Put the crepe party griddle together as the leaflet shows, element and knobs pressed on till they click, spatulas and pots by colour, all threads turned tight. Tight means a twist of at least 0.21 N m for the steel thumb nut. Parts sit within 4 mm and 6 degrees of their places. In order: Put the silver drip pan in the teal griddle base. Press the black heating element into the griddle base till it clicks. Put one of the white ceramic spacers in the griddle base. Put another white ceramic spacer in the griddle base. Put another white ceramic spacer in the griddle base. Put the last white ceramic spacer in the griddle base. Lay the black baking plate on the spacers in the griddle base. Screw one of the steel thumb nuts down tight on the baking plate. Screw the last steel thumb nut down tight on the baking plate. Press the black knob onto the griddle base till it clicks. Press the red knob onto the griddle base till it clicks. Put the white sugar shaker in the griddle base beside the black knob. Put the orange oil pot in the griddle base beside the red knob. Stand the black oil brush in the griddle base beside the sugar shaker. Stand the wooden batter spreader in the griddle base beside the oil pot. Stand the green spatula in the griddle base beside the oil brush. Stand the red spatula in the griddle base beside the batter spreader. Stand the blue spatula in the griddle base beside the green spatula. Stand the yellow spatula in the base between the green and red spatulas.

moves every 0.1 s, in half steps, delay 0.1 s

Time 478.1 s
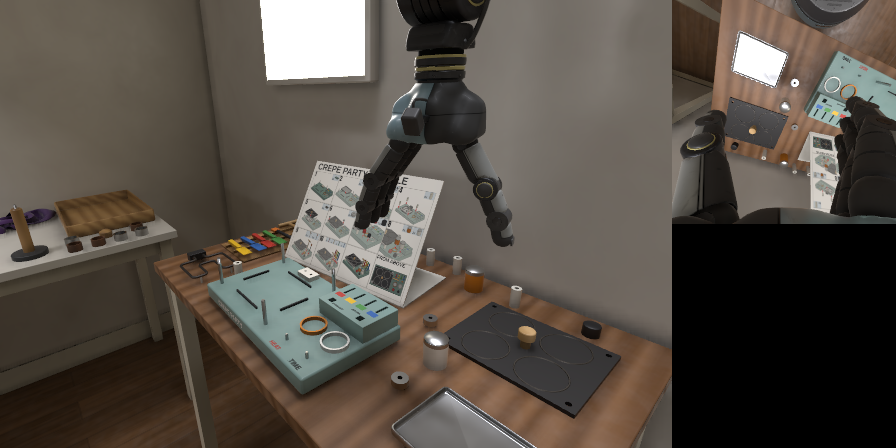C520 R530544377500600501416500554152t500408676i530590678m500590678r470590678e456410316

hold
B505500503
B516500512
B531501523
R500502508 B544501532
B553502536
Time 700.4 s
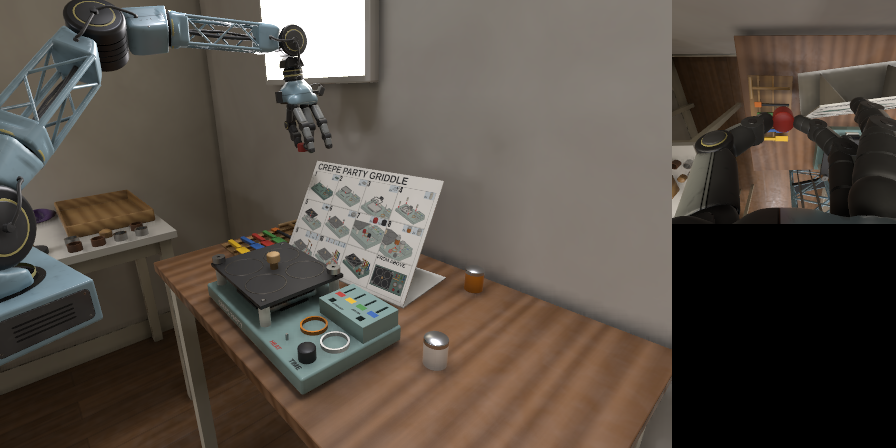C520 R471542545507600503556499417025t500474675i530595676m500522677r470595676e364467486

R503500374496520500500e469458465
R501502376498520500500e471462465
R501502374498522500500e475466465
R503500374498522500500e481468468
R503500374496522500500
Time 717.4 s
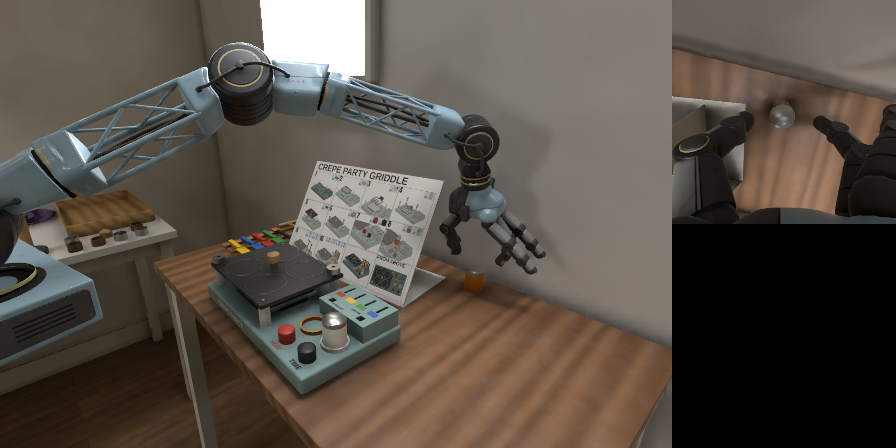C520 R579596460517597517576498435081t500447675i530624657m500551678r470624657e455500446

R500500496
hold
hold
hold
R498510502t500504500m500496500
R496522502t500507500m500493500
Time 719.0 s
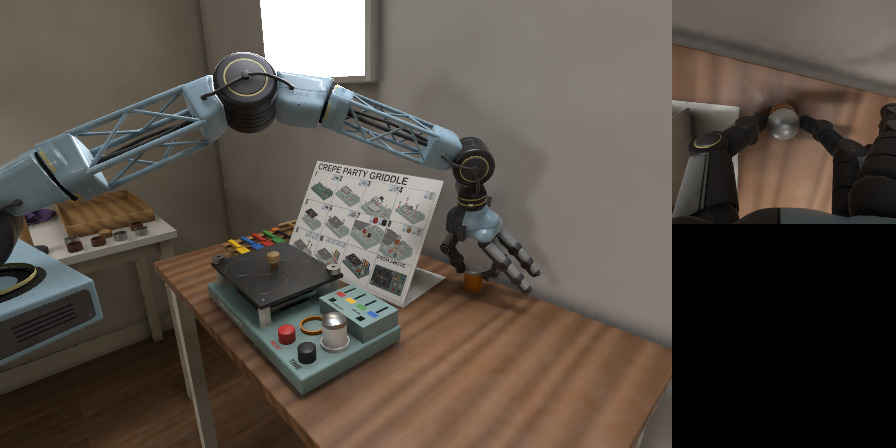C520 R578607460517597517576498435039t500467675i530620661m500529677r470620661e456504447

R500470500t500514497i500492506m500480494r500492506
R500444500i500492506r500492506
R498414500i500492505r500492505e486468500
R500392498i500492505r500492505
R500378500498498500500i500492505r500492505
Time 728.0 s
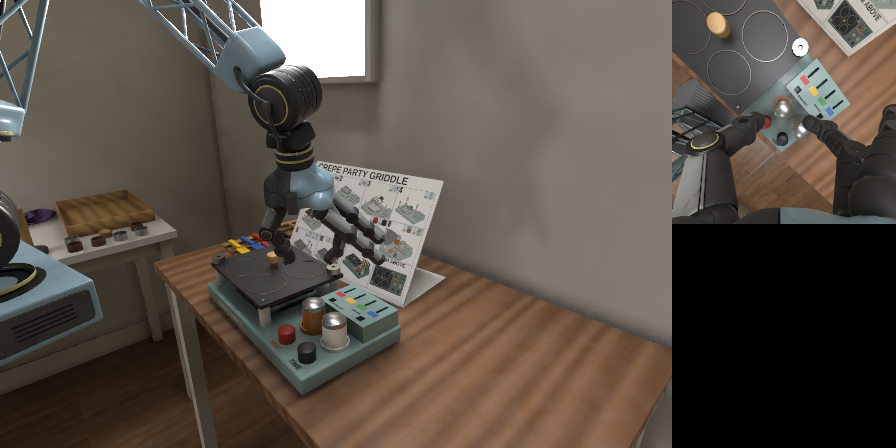C520 R484569413505598521599498490051t500462676i530624657m500536678r470625657e389431413

R442412565496488500500t500508500m500492500
R432438578494488500500t500511500m500489500
R426462588494488500500t500511500m500489500
R420476592494486500500t500503499m500496499r500499501
R420490594494486502500t500514496i500495504m500480493r500495504
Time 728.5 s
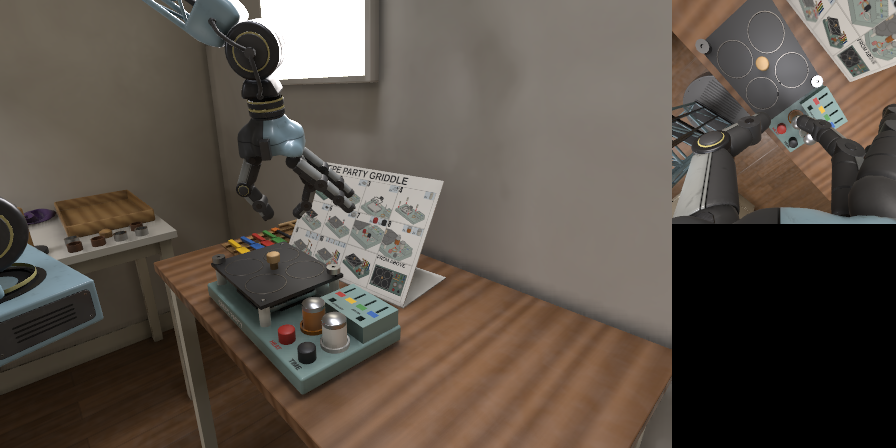C520 R465553434504599517600496501028t500473676i530624657m500524677r470625657e367425400

R422498596496486502500t500501500i500501500m500499500r500499500
R426498600496484500500t500502501i500501499m500499502r500501499
R430498602494484500500t500502500i500502499m500499501r500502499
R439500609494484500500t500516494i500495504m500476490r500497503
R447500613496484500500t500501501i500501500m500501501r500501500
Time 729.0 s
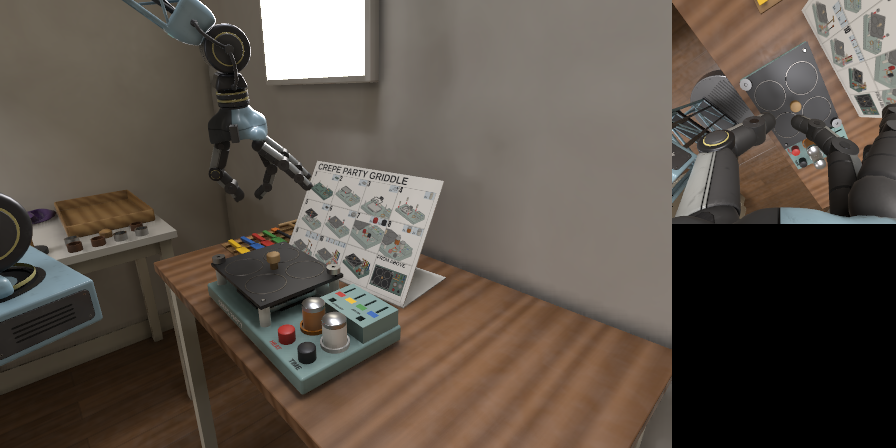C520 R446553462503599511599496516010t500480674i530623658m500513675r470624658e362424399

R457500615496484498500t500505499i500498501m500493498r500498502
R469500619496486498500t500493504i500504497m500514506r500503497
R479502622496486498500t500495502m500509503
R489502624496484498500r500501499
R501500624496484498500r500504496e516522598
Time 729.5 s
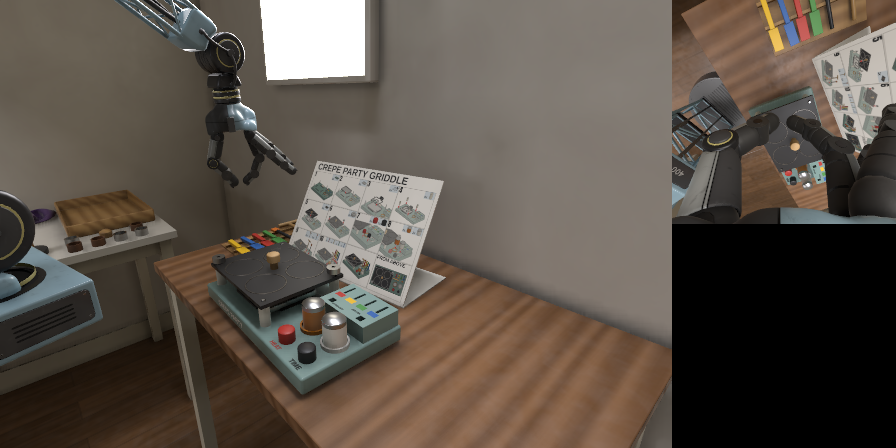C520 R438553491504600506596495528015t500479675i530625657m500518677r470621660e366427417

R511500624496484498500
R517502622496484498500r500504496
R523502621496486496500
R527508621496486496500
R527516619498486496500
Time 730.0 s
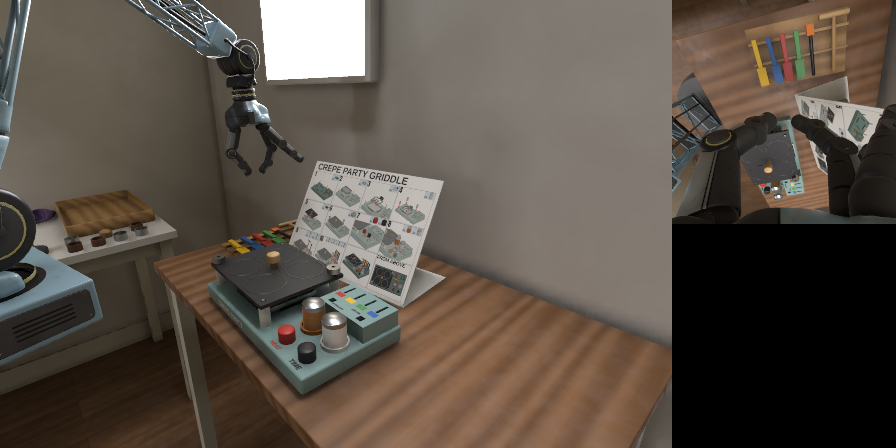C520 R442553524505600501591495542019t500478676i530625657m500520678r470622659e372437445

R527532613498486496500r500504496
R526548605498486496500
R522576589498488496500
R516598566498490496500
R509612536500490496500
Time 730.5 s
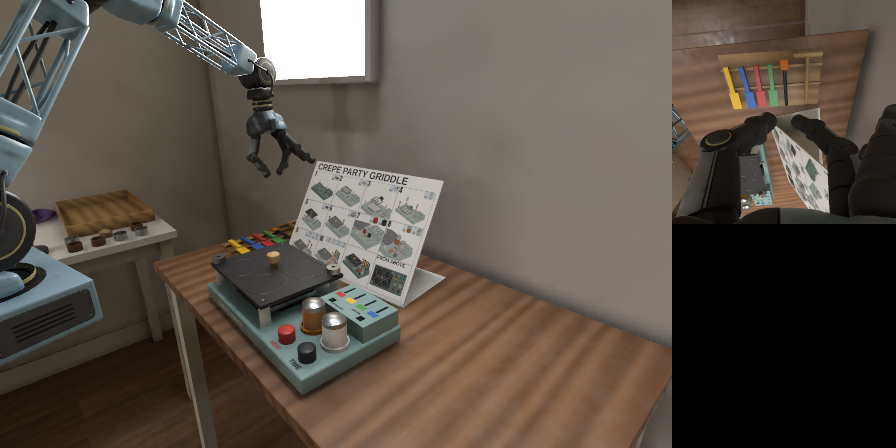C520 R448567552508600498584495553019t500478676i530625657m500520678r470622659e380454470

R506620512500490496500
R504620500500490496500
R502614498500492496500
R500588496
R500558494
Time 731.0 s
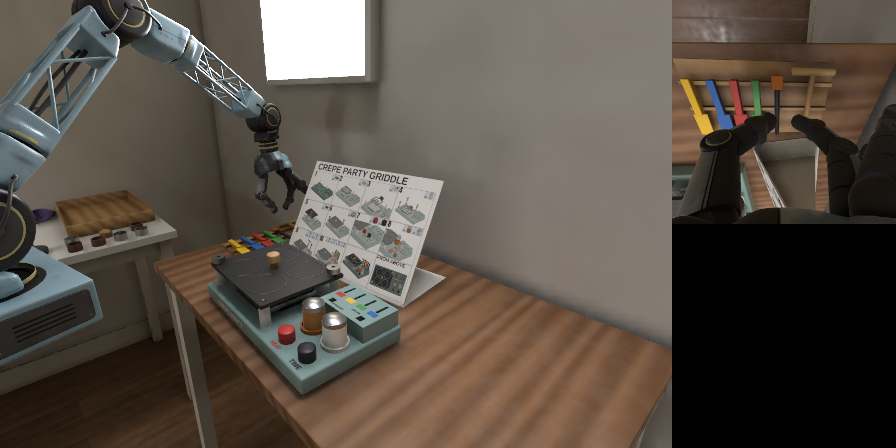C520 R449598556511599497579493560019t500478676i530625657m500520678r470622659e384466481

R502534496
R502522500
hold
hold
hold
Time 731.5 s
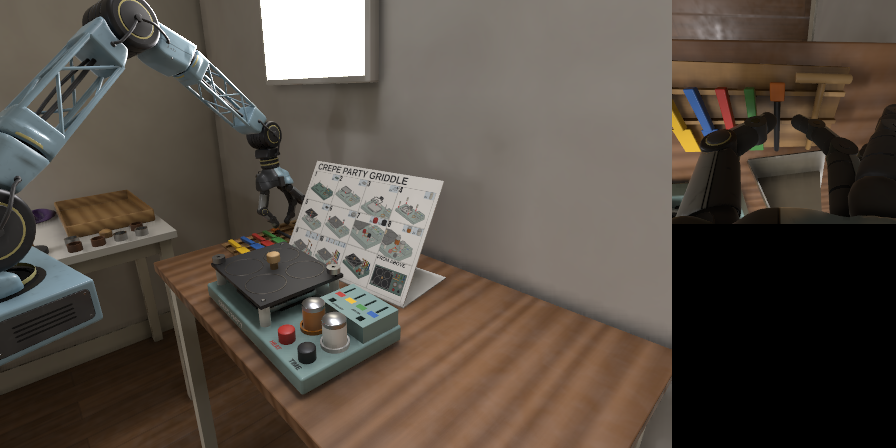C520 R449605555511599498579493560019t500478676i530625657m500520678r470622659e385468483

hold
R496514498500498500500e494506508
R492526496
R492530498
R498526498
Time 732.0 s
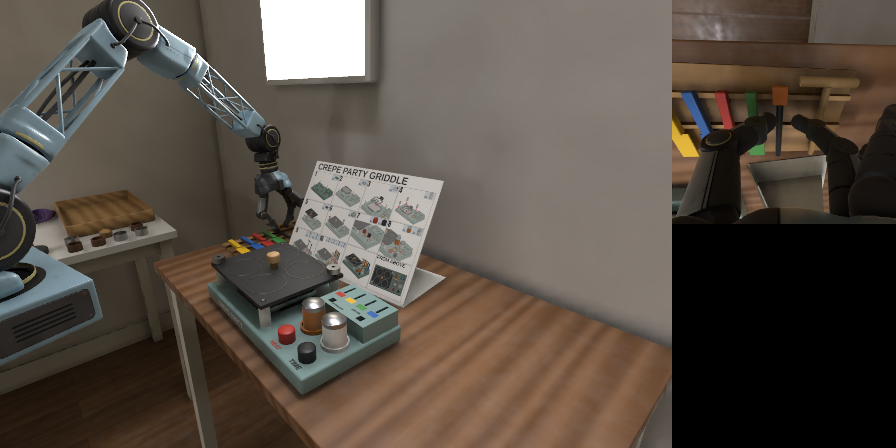C520 R448610555511599498579493561019t500478676i530625657m500520678r470622659e384470484

R500520498
R502514500
R502508502
R502506502
hold
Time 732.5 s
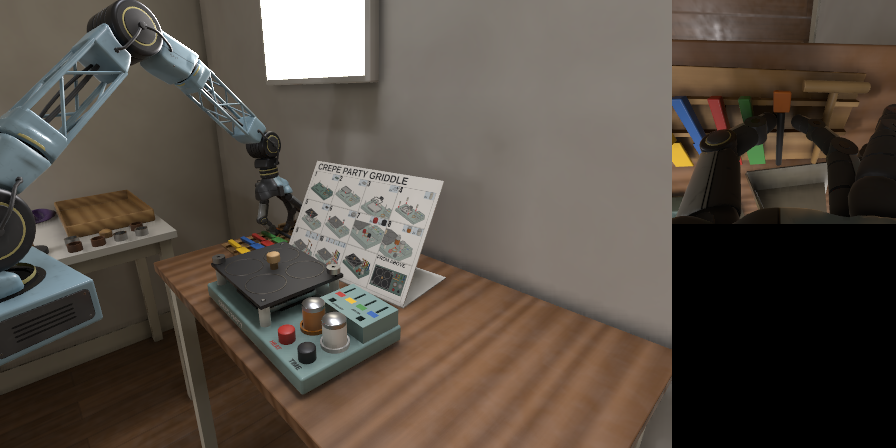C520 R448613555511599498579493561019t500478676i530625657m500520678r470622659e385472486

Rt500499500
R500504500498500500500
hold
R500504500500500500500
Rt500500501m500499500r500503497
R500502498t500504501m500495500
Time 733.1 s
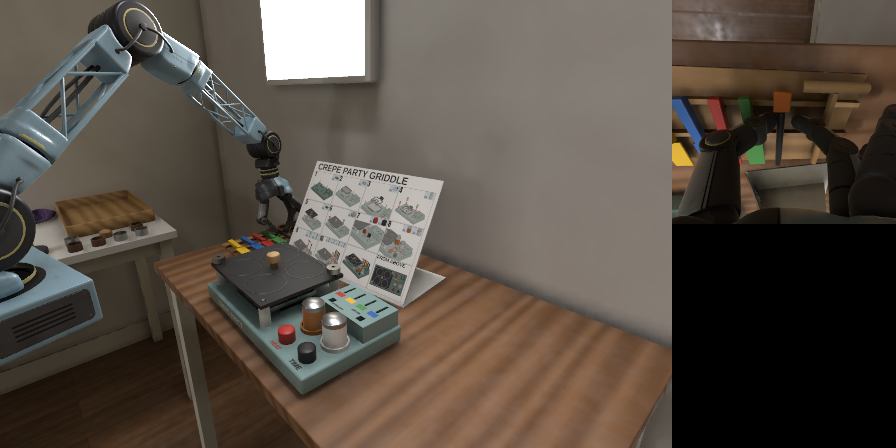C520 R448613555511599497579493561019t500478675i530625657m500520678r470622659e385472486

R500500498
R500500498t500505500m500495500r500503497
R498502498t500506500m500495500
R496500498t500506500m500495500
R498500498t500505500m500495500
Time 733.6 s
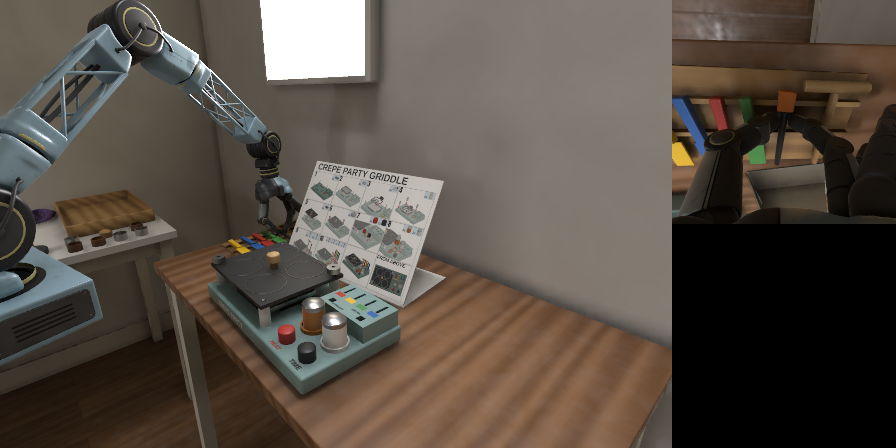C520 R447613555511599497579493561008t500483676i530625657m500515679r470621661e385472486

Rt500503498i500499501m500494497r500503497
R500502498t500507496i500495504m500487494r500499500
Rt500510495i500491507m500482491r500496504
Ri500492507r500493505
Rt500511496i500492506r500494504
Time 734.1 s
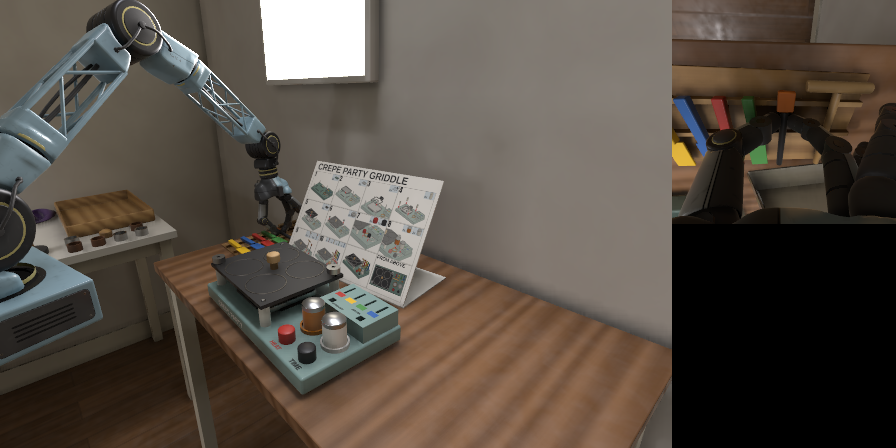C520 R447613555511599497579493561005t500484675i530618662m500513678r470616664e385472486

Ri500492506m500483493r500493505
Ri500492506r500492505
Ri500492505r500492505
Ri500493504
Ri500497502r500494503
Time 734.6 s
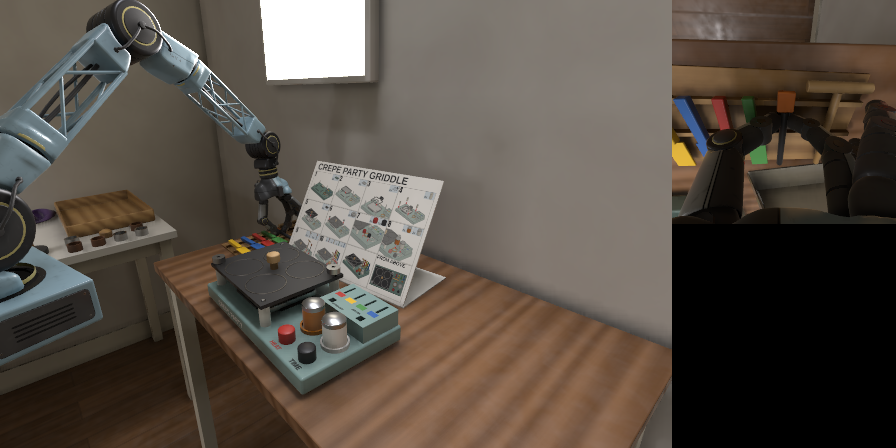C520 R447613555511599497579493561005t500485675i530607670m500513678r470605671e385472486

Ri500495503
R500498500i500495503r500495502
R500496500i500497501r500495502
R500490500i500499500r500495502
R500472500504500498500i500499500r500496502
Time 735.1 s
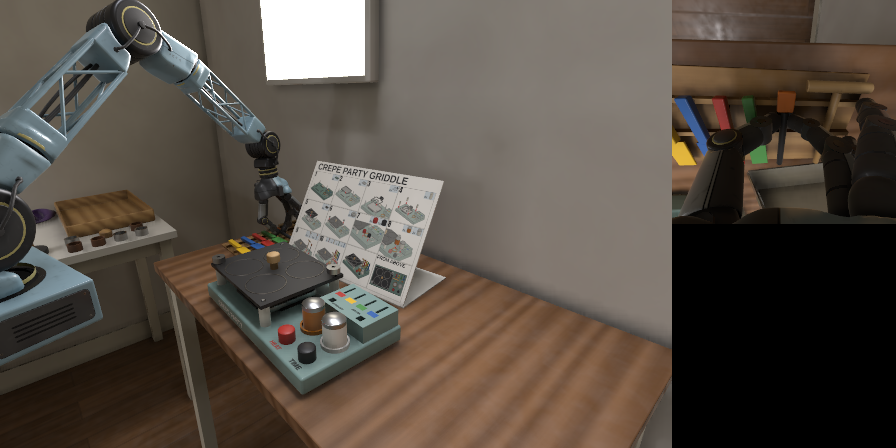C520 R447612555511599497579493561005t500485676i530601673m500513678r470596675e384471485

R500448498508502496500i500496502
R498418496516504492500
R498398496522504489500
R496384496526504487500i500497501
R496384494530504485500
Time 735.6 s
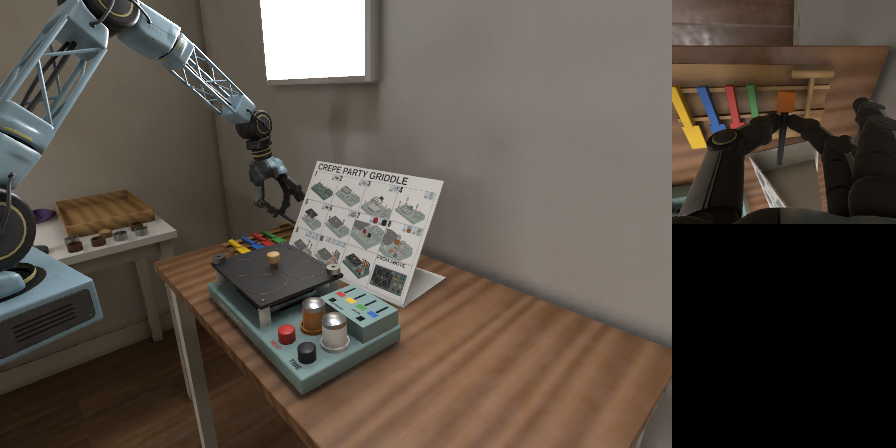C520 R447590554519597513579477556005t500485676i530597675m500513678r470595676e377454471

R502386484532506485500e450426413
R509390470532508485500i500499500
R517404444532512485500
R528422421532516489500
R532446409530516491500
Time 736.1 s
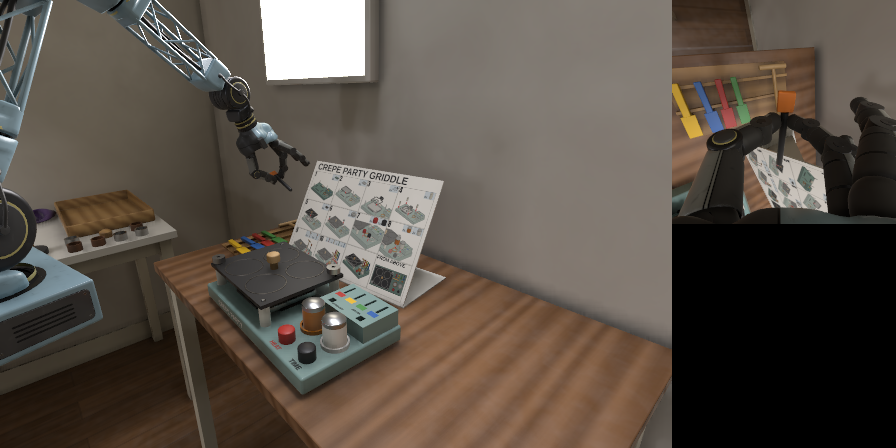C520 R451562543535585539579451537005t500485676i530595676m500513678r470595676e367436444

R534468411526514493500
R530482419520512494500
R521490440514510496500
R513498460508508498500
R511502470506506498500
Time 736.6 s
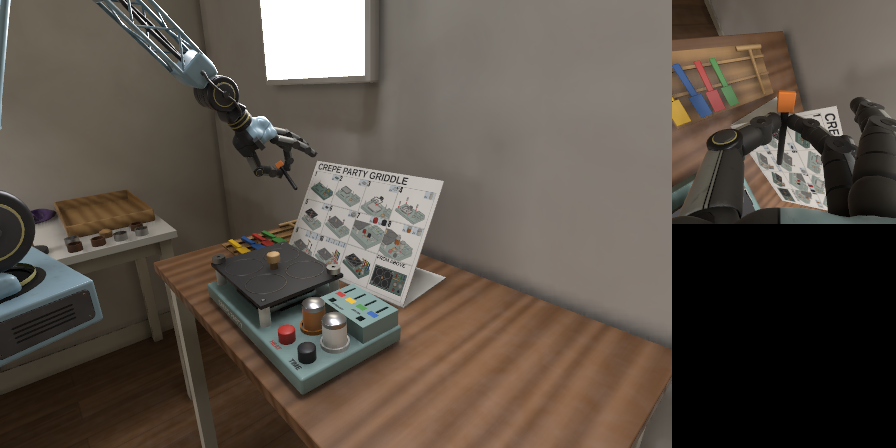C520 R458556525544575549579442519005t500485676i530595676m500513678r470595676e369429425

R513500470508504498500
R513500468508504498500
R513500468508506498500
R511500468508506498500
R513500466508504500500e511496472
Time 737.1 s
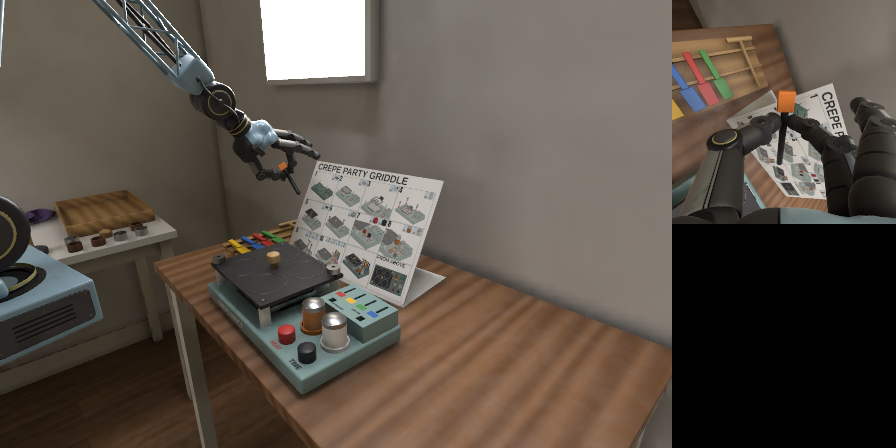C520 R461556517548571552578439511005t500485676i530595676m500513678r470595676e373428417

R515502462510506500500e509496474
R515500458512506498500e507496474
R515500456512506498500e503496478
R515500460510508500500
R515502460510508500500
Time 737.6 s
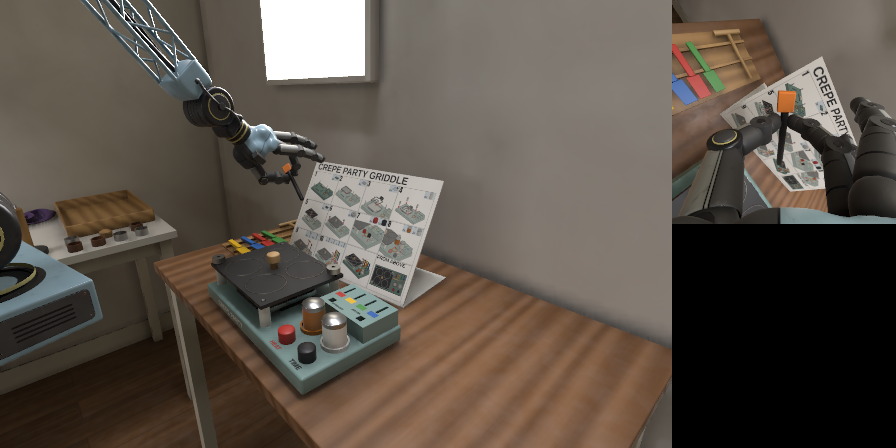C520 R465556506551565556578438500005t500485676i530595676m500513678r470595676e374427411

R524502435518512498500e496498484
R536502405526516499500
R552502397532518501500
R576502400534520501500
R588506402534522501500
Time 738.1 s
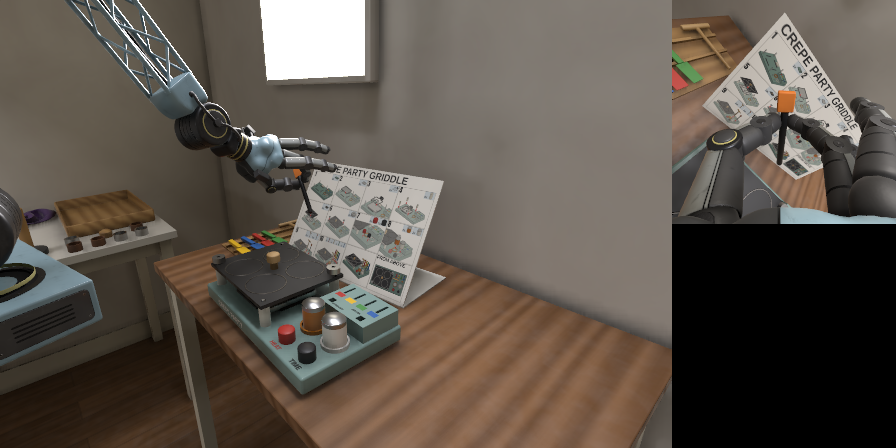C520 R478556483560550562576441474005t500485676i530595676m500513678r470595676e378427406

R590506396536522503500
R585502386536522503500
R575502380536522503500
R563502373538520503500
R553504369538520503500
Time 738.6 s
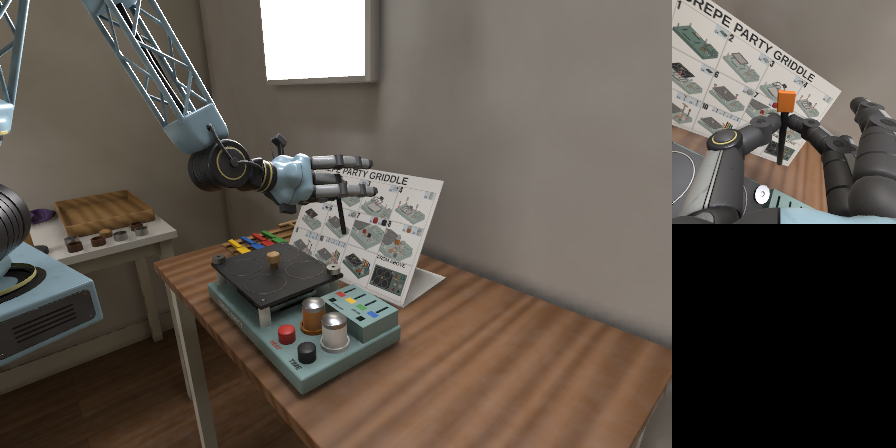C520 R499557452571531563570458442005t500485676i530595676m500513678r470595676e397432402

R543506367536520503500
R531506371536518501500
R521512376536516501500
R513522380534516501500
R503536392532514501500
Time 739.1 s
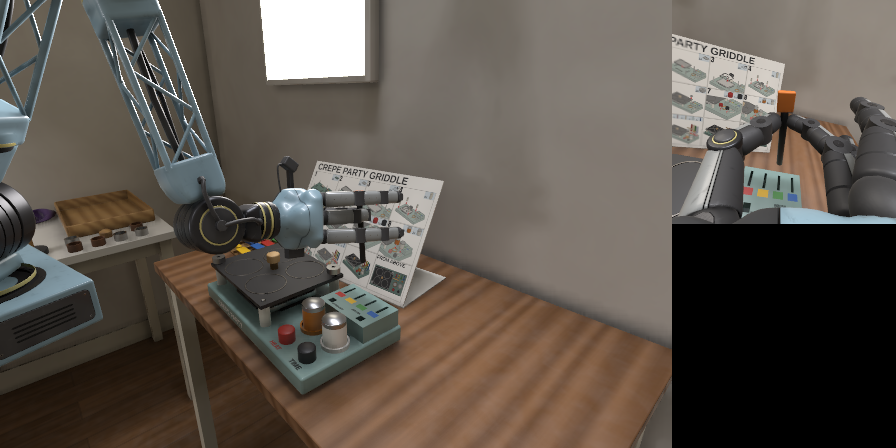C520 R507560414581511558559486420005t500485676i530595676m500513678r470595676e416441389

R492552408530512503500
R491554438520508504500
R493546472510504504500
R494532494504502502500
R496524498502502502500
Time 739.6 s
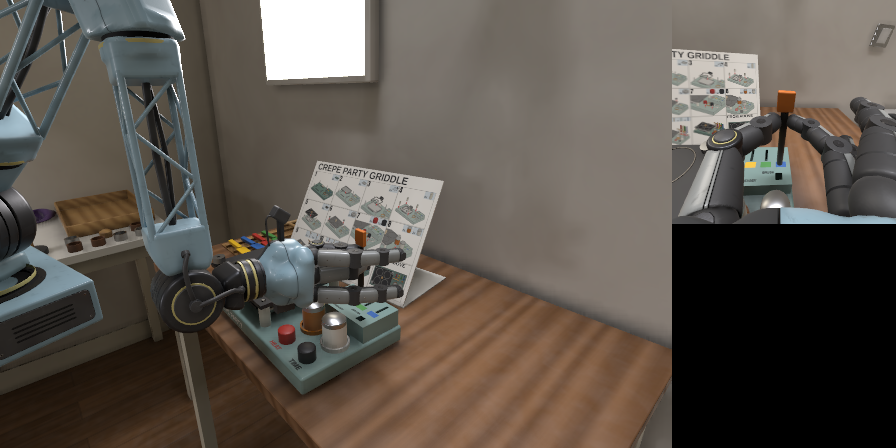C520 R505572403584506554555499416005t500485676i530595676m500513678r470595676e432453380

R498516496
R498510498500500502500
hold
hold
hold
hold
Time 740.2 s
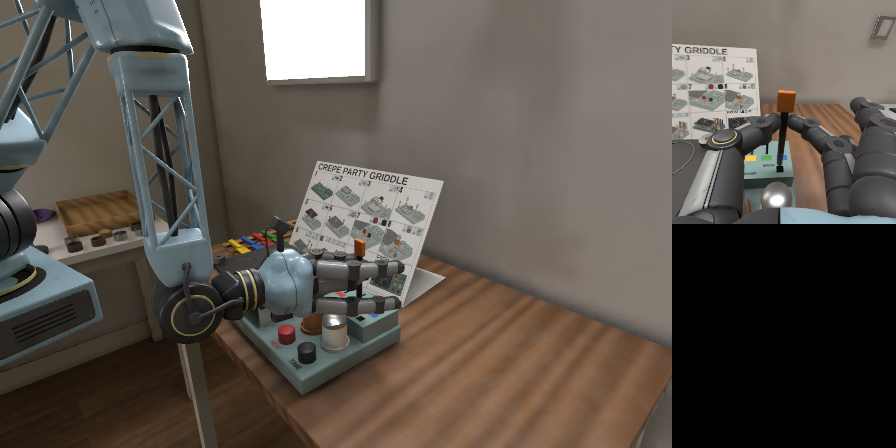C520 R504573402584507554554499416005t500485676i530595676m500513678r470595676e434454379

R500508502498500498500
R498514504494500498500
R500516504
R498514502
R500512500
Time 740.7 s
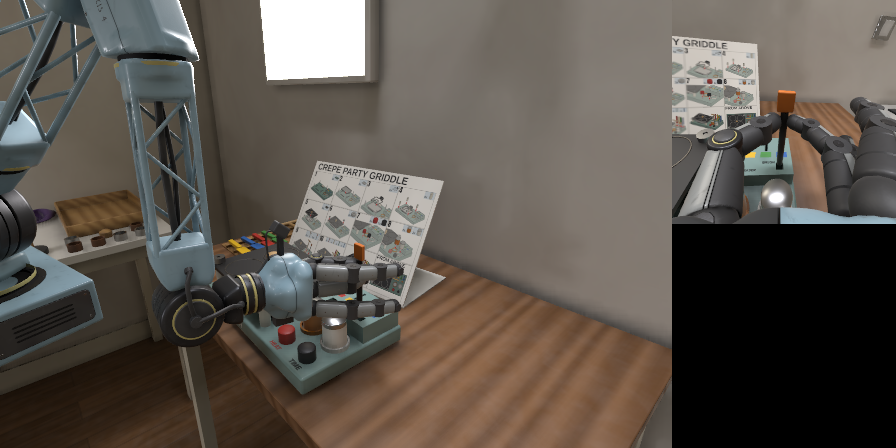C520 R504577403584508554554497416005t500485676i530595676m500513678r470595676e437457379

R500510500
R500508502
R500508500
R500508500
R500506500
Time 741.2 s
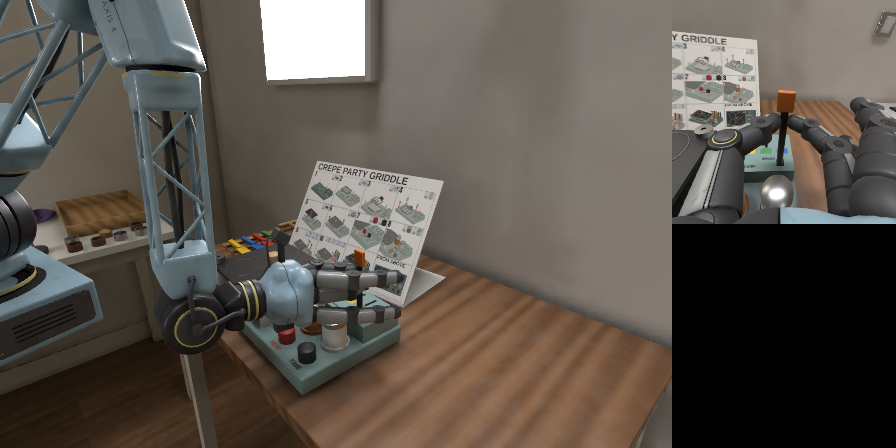C520 R504579403584508554554497416005t500485676i530595676m500513678r470595676e439459379

hold
hold
R498500500
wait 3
R500506500t500508497m500486494
R500512500t500506498i500499500m500489496
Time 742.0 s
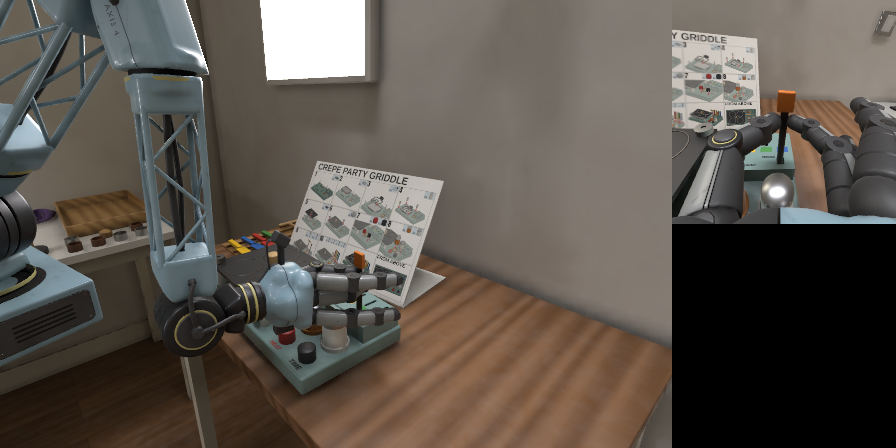C520 R504580403584508554554497416005t500485676i530595676m500513678r470595676e440460379

R502518500t500505498m500491496
R500522500t500504498i500501500m500492497
R500522500i500503499m500493497r500503499
R500516500t500503499i500505498r500505498
R500512500i500506497m500494498r500507497
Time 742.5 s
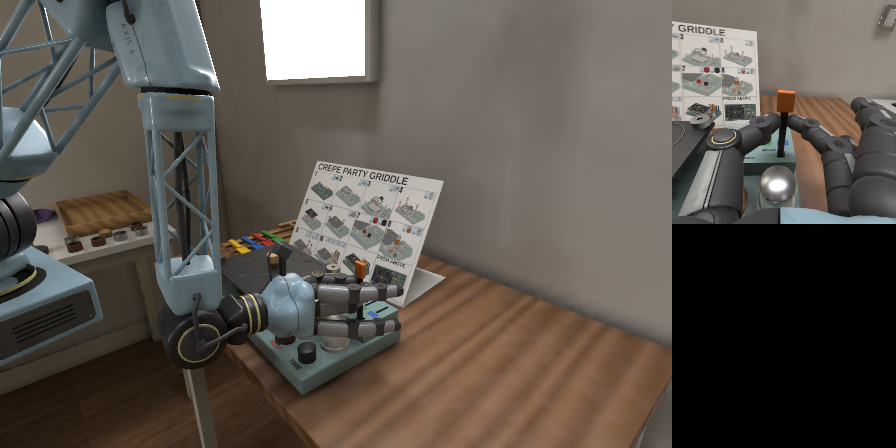C520 R504585403584508554554497416006t500484676i530597675m500513678r470597676e444465378

R500508500i500507497r500507496
R500504500i500507496m500495498r500506496
Ri500506497r500505496
Rt500503499i500505497r500505497
hold
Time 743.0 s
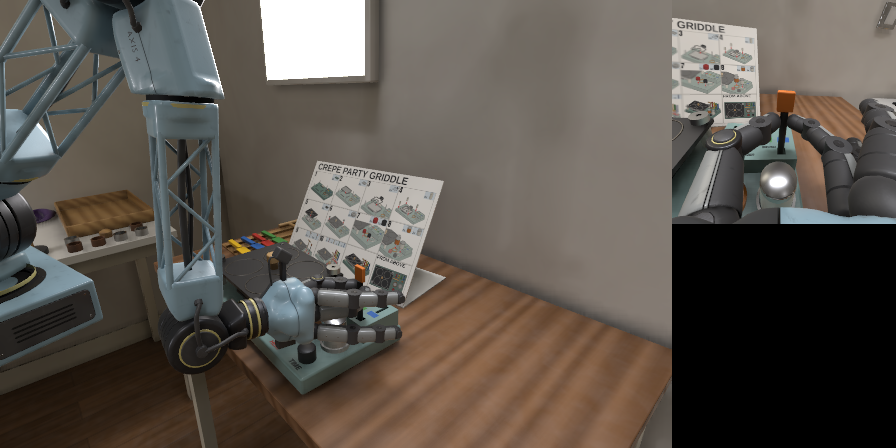C520 R505586403584508554554497416007t500484676i530606671m500514678r470605670e445466377

Rt500502499m500496499
R500502500t500501500i500499500m500499500r500498501
Rt500499500i500498501m500501500
Rr500497501
R498500500t500499500m500501500
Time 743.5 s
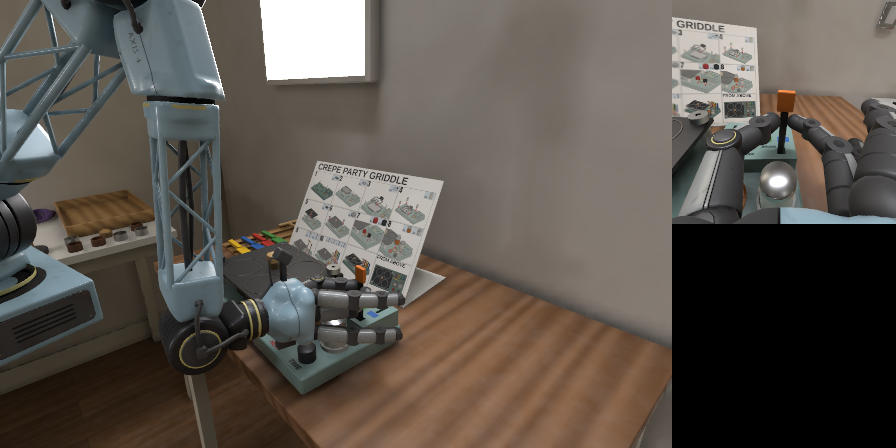C520 R505587403584508554554497416009t500483676i530606670m500515678r470605671e446466377

R494498498t500499500
R488496492t500496500m500503500
R476494485t500493500i500506496m500507500r500507496
R464492479t500491500i500512492m500510500r500511494e494494492
R459484473t500489500i500513491m500511500r500512493
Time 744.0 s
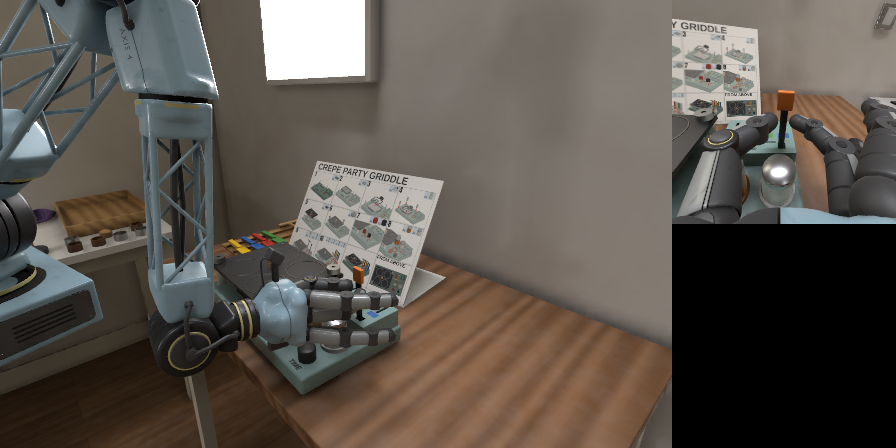C520 R500585400584508554554497416020t500477676i530610668m500521678r470610668e444465376

R461472473498500498500t500488500i500511492m500512500r500511492
R482452482492500492500t500487500i500509493m500512500r500509493
R508432496486498486500t500487500m500512500r500507494
R524416519472494481500t500487500i500504497m500512500r500505496
R523408539461492477500t500488500m500512500
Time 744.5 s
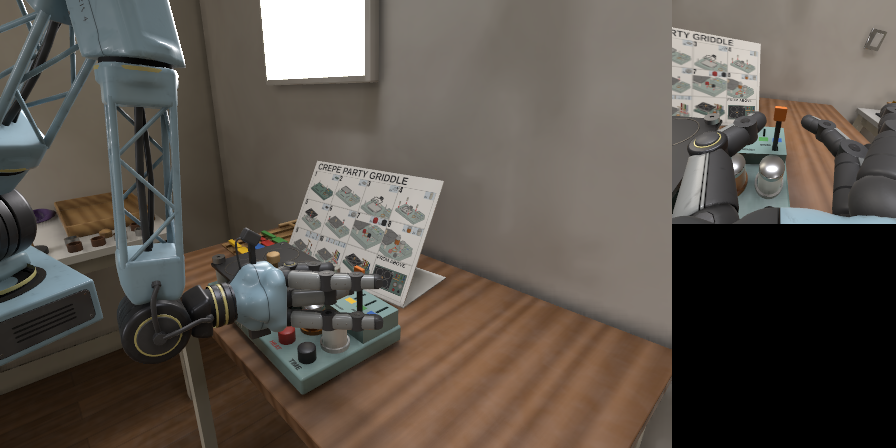C520 R497571397584507554555482418055t500460676i530624658m500538678r470623658e432452379

R514418570453488473500t500488500m500512500
R506436598445482473500t500487500m500512500
R495458618439476475500t500489500m500510500
R483472628435472472500
R471484633433468470500t500496499
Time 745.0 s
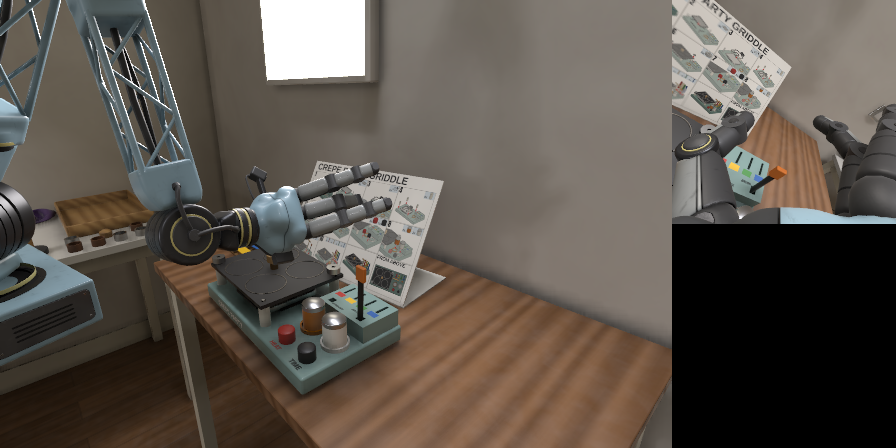C520 R497556425575518564556431453086t500445676i530624657m500553679r470625657e407436395

R463492635429464468500
R449494633427460462500
R441496629425456458500
R433496622425454456500
R427496618425452454500
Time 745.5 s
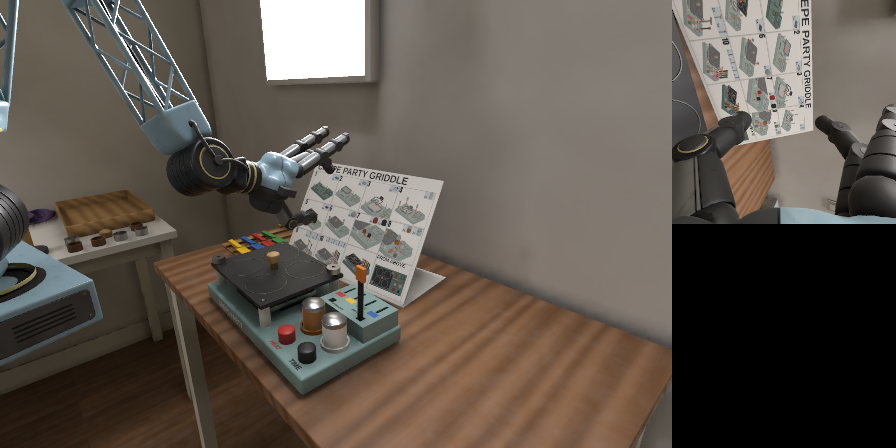C520 R483555461560540569527408529088t500443676i530624657m500554678r470625657e383428403

R439496619425448452500
R459496623425444452500
R473498625427442454500
R473496623431442456500
R476496603445452463500
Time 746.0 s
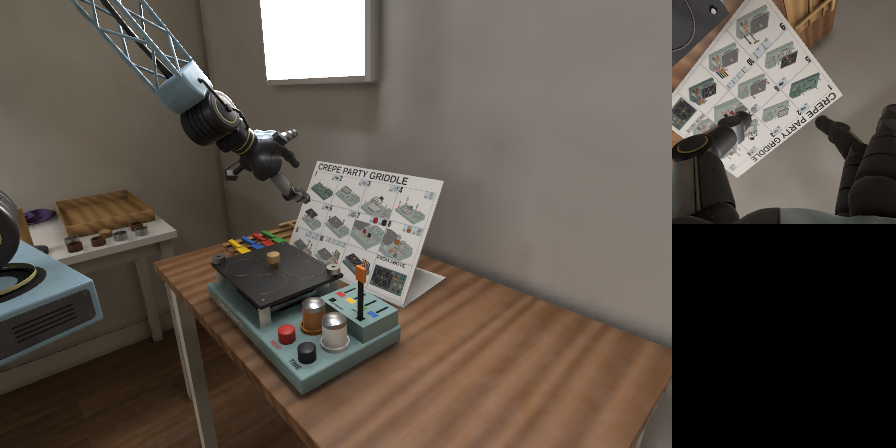C520 R471555494548562562462451579088t500443676i530624657m500554678r470625657e373426408

R482498578459462473500
R487498564466468479500
R487500560470472481500
R487502546478478487500
R491500526488488494500
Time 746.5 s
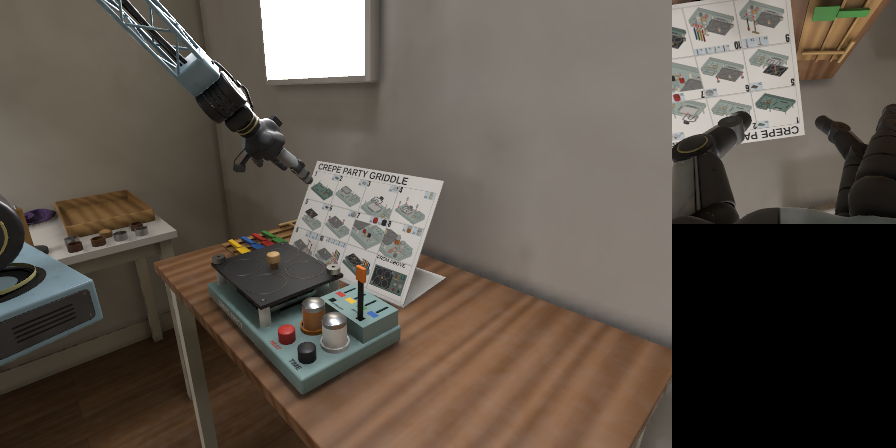C520 R466555512545571554432488572088t500443676i530624657m500555678r470625657e376427413

R500498510494494496500
R498500514496494498500e518502490
R498500516494494498500e528504487
R502500512494494496500e530504483
R498500514494492496500e530504483
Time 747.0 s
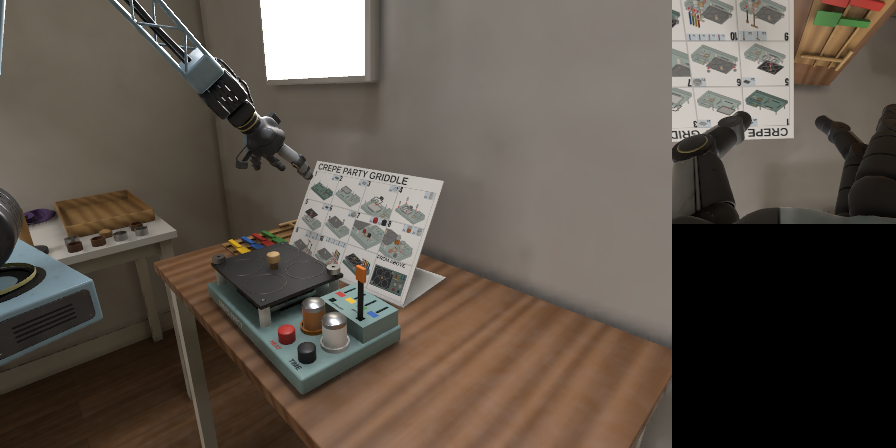C520 R466555515544573552428494569088t500443676i530624657m500555678r470625657e381428411

R496498514494492498500e526504485
R498498512494494498500e520504490
R496500514494492498500
R496500514494492496500
R498500512494494496500
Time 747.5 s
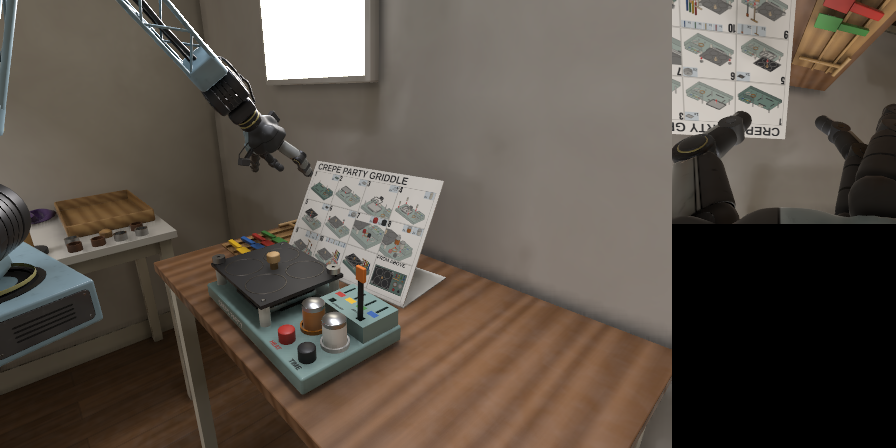C520 R466554519543575551423501564088t500443676i530624657m500555678r470625657e387429409

R494500516494494498500
R498500514494494498500
R500500512494494496500
R496500514494494496500
R496500514494494498500
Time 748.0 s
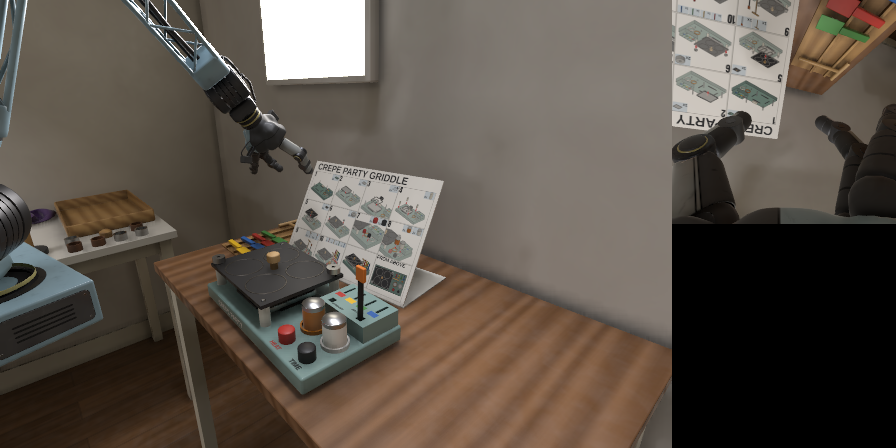C520 R464554523543576549420507559088t500443676i530624657m500555678r470625657e390431409

R498498512494494498500
R498500516492492496500
R487500548482478490500
R482500582468462485500
R480502602460454485500
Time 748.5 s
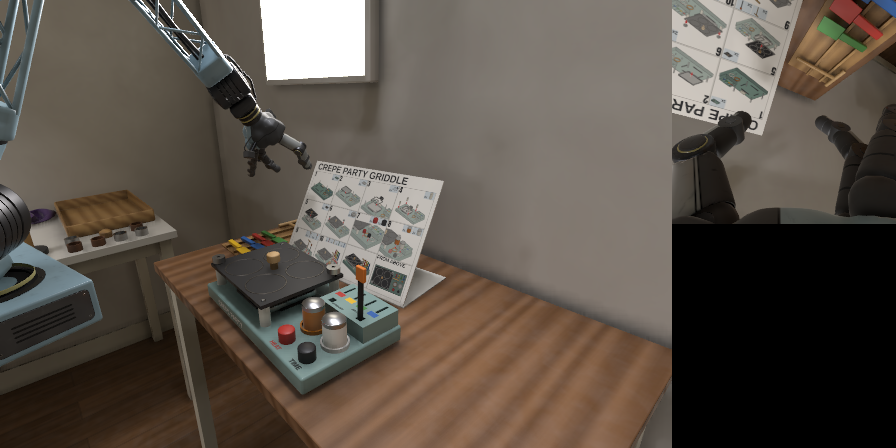C520 R461554536539582542410524537088t500443676i530624657m500555678r470625657e400435413

R478506604460454487500
R476508601464454489500e586564568
R478518596468456493500e580570574
R482530590472460497500e570576580
R482542584472462501500e554578587
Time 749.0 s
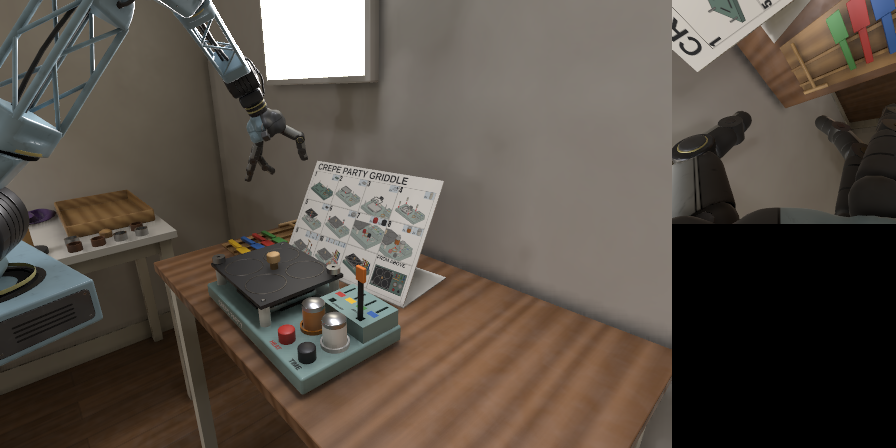C520 R456559559531590530406535493088t500443676i530624657m500555678r470625657e423453431

R484562576472462505500e528572597
R486582566472462509500e506566604
R491602544470462513500e498568602
R497616522470464517500e500574594
R502620508474468519500e504578582
